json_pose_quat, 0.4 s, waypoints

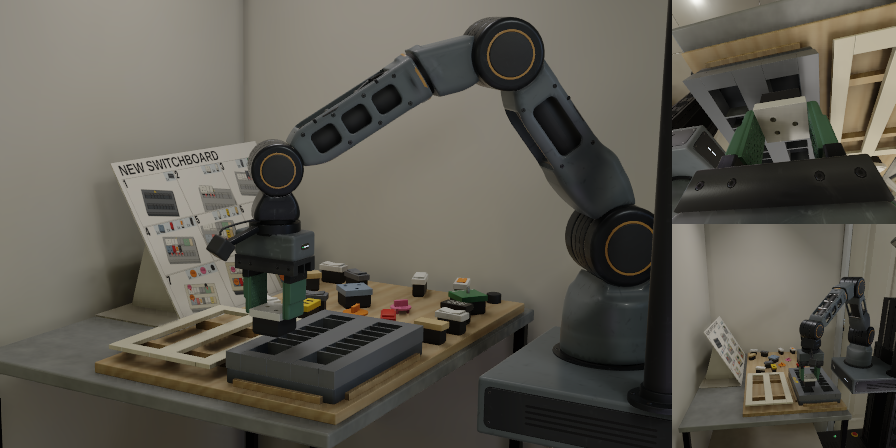R 432 305 121, 0 0 -100, 100 -1 0, 49. Base. Camera -374 1537 504, 49 -85 -18, -86 -50 1
{"arm": {"position": [0.432, 0.305, 0.121], "rotation": [0.002, -0.710, -0.704, -0.002], "gripper": 0.049}, "base": [0.000, 0.000, 0.000]}

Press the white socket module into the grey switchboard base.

{"arm": {"position": [0.431, 0.307, 0.116], "rotation": [0.003, -0.710, -0.704, -0.002], "gripper": 0.039}}
